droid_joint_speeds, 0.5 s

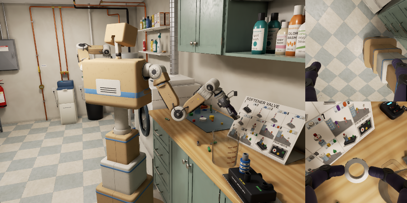R joints -6 27 79 115 33 -104 67, 48 -766 202, 8 -61 -79, -99 -12 0, 37, tips 0 -26 130, 0 27 130. L joints 132 48 -122 106 -84 26 -128, 365 367 276, 0 0 -100, 0 -100 0, 126, tips 0 75 146, 0 -74 147. Torso joints 618. Base. Camera -1264 -899 642, 86 44 -26, 45 -89 -2

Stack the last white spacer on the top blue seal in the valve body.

[-0.02, 0.00, -0.02, 0.01, 0.00, -0.01, 0.03, 0.83, 0.000, 0.000, 0.000, 0.000, 0.000, 0.000, -0.01, -0.01, -0.01, -0.03, 0.00, 0.00, -0.02, 0.00, 0.000, 0.000, 0.000, 0.000, 0.000, 0.000, 0.000, -0.115, -0.087, -0.477]
